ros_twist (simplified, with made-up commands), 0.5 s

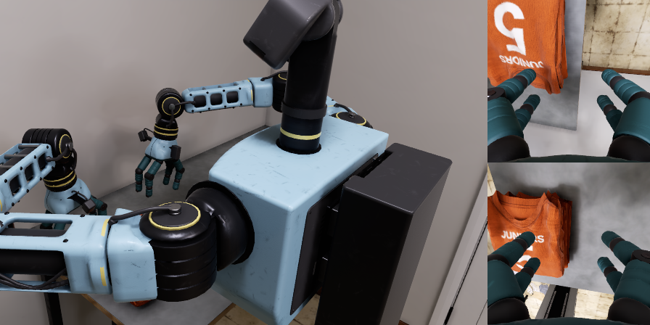R 504 -122 180, 0 20 -98, 0 -98 -20, 77, tips 19 -47 132, 19 46 131, -19 46 132, -19 -46 131. L 479 124 179, 0 -19 -98, 0 98 -19, 76, tips 19 46 131, 19 -46 131, -19 -46 131, -19 46 131. Base. Camera -217 526 747, 51 -73 -45, -79 -60 8

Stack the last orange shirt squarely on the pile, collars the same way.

right_twist: {linear: {x: -0.003, y: 0.002, z: 0.043}, angular: {x: 0.03, y: -0.01, z: 0.00}}
right_gripper: {position: 0.096}
right_thumb: {thumb_x: 0.000, thumb_y: -0.014, thumb_z: 0.000}
right_index: {index_x: 0.000, index_y: 0.015, index_z: 0.000}
right_middle: {middle_x: 0.000, middle_y: 0.015, middle_z: 0.000}
right_ring: {ring_x: 0.000, ring_y: -0.015, ring_z: 0.000}
left_twist: {linear: {x: -0.041, y: 0.000, z: 0.043}, angular: {x: -0.03, y: -0.01, z: 0.00}}
left_gripper: {position: 0.096}
left_thumb: {thumb_x: 0.000, thumb_y: 0.015, thumb_z: 0.000}
left_index: {index_x: 0.000, index_y: -0.013, index_z: 0.000}
left_middle: {middle_x: 0.000, middle_y: -0.016, middle_z: 0.000}
left_ring: {ring_x: 0.000, ring_y: 0.016, ring_z: 0.000}
cmd_vel: {linear: {x: 0.000, y: 0.000}, angular: {z: 0.000}}
